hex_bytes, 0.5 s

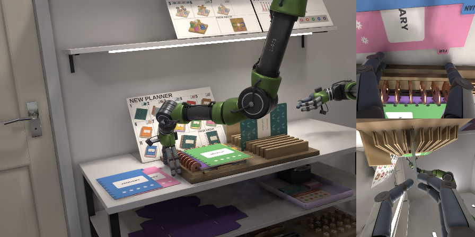R 523 349 1708, -86 21 -46, 47 -1 -88, 7, tips 0 -13 145, 12 12 147, -12 11 146. L -70 491 1446, 4 100 1, -31 0 95, 126, tips 0 73 146, 12 -71 147, -12 -71 147. Base. Camera 1295, -2 21 98, 100 8 0

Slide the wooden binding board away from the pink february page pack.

8008037FC800800800F0080080080080080080080080080070A7E57FF7FB7F97DC00D800800800800800800800800800800800800
